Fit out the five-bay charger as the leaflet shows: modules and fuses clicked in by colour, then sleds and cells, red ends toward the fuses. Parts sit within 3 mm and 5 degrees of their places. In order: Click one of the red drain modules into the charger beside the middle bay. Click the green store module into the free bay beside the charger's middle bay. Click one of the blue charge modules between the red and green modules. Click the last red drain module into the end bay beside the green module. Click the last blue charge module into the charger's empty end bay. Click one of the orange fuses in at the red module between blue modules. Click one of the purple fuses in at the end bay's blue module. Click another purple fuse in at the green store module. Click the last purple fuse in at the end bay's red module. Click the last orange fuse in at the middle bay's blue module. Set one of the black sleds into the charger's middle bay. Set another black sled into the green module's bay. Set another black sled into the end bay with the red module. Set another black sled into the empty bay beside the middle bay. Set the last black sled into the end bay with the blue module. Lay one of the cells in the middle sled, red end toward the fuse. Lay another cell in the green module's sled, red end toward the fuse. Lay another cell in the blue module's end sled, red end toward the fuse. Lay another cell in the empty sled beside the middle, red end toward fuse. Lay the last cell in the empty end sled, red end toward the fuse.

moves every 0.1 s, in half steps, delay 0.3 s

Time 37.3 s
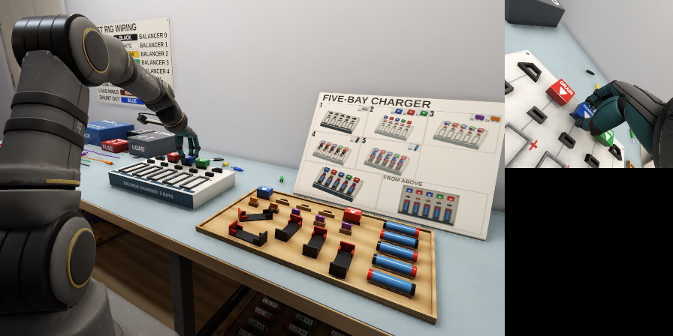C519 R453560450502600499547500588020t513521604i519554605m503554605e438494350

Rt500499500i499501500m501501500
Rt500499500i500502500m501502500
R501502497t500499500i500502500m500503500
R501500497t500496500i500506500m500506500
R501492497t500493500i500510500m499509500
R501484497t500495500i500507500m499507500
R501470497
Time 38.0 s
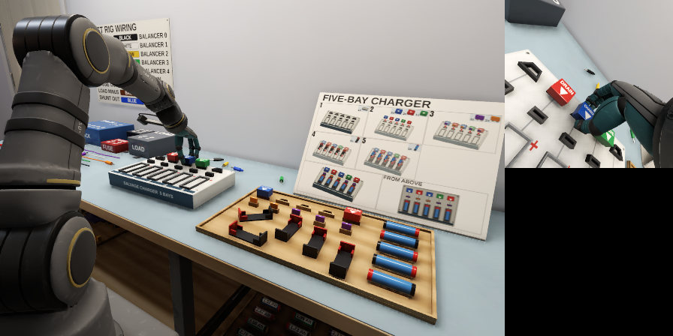C519 R453561450502600499547500588026t513519604i518557605m504557606e438494350

R505456497
R529446491
R557444481501502502500
R593456468t500501500
R618472459
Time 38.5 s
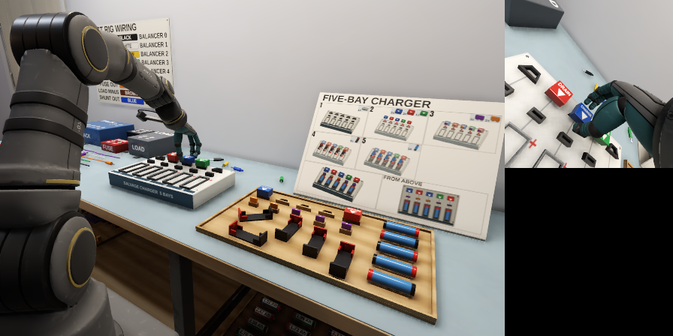C519 R453556450502600499547500588039t513513604i518565605m503565606e438493349

R633488449500502500500
R639496444500502500500
R639498439
R639498437500502500500
R637500434500502500500
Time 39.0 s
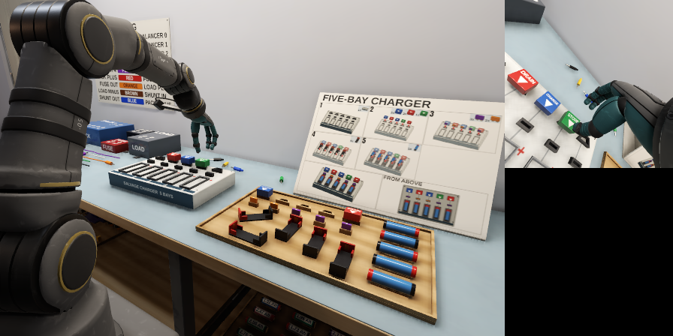C519 R471550443501600499548500588038t513514604i518565605m503565606e444490343

R635500430
R633500427500502500500
R632498425500502500500
R631498421
R630500419500504500500
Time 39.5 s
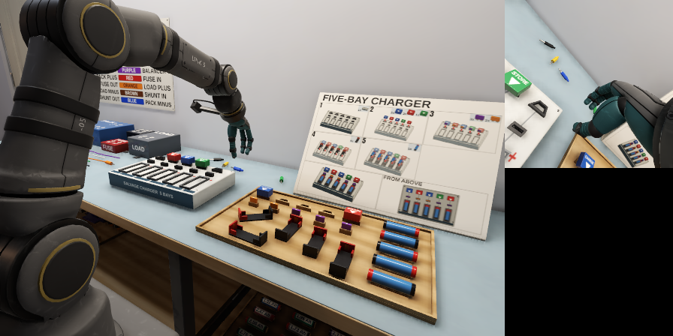C519 R497550431501600499549500587038t513514604i518565605m503565606e451489339

R625500415
R625502413
R621504410500502500500
R620508409
R617512406503502501500
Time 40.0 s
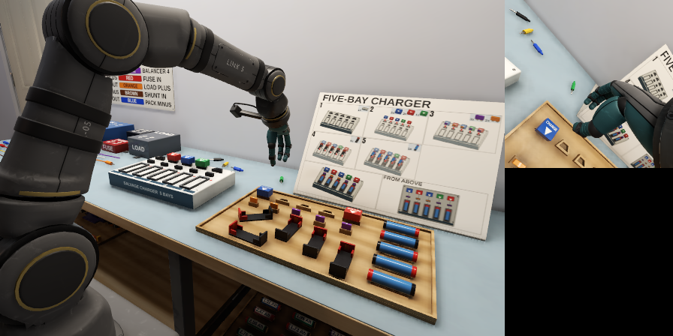C519 R522549416501600499550500586038t513514604i518565605m503565606e458490336

R613522403
R607538404
R599552410500502500500
R577564429
R552566451
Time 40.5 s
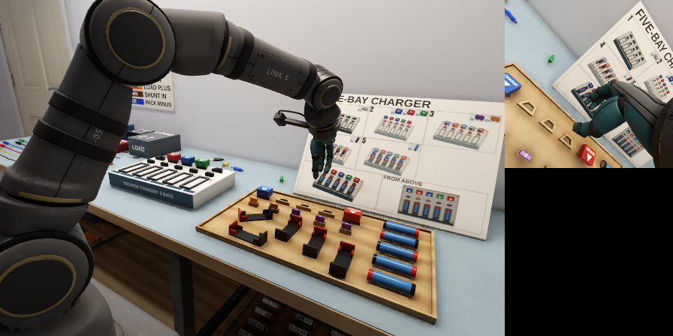C519 R544552398500600500551500586038t513514604i518565605m503565606e468493334

R527550474499502498500
R512530488
hold
hold
hold
